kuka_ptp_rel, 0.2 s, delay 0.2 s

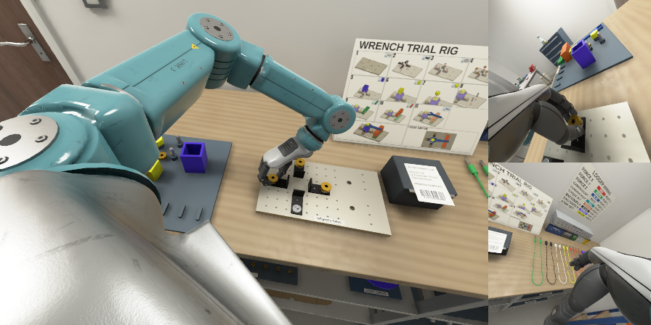R joints 144 50 -124 100 94 -64 47, 538 -279 344, 0 1 -100, 100 0 0, 96, tips 15 -12 123, 21 106 124, 4 106 125. L joints 94 36 -115 86 110 -99 -153, 394 279 38, -5 1 -100, 94 -33 -5, 19, tips 19 -29 125, 24 -63 126, 7 -61 125. Torso joints 347. Base. Head 50 50. Camera 105 59 519, 42 49 -76, 76 -65 0

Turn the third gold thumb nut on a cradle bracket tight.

L: PTP_REL {A1 -0.38, A2 0.45, A3 0.56, A4 -0.81, A5 1.21, A6 0.21, A7 1.19}
L: GRIP(6.0)
L: SET_thumb({thumb_x 4.0, thumb_y 22.1, thumb_z 7.0})
L: SET_index({index_x 1.1, index_y -11.0, index_z 3.0})
L: SET_middle({middle_x 0.8, middle_y -8.0, middle_z 3.0})
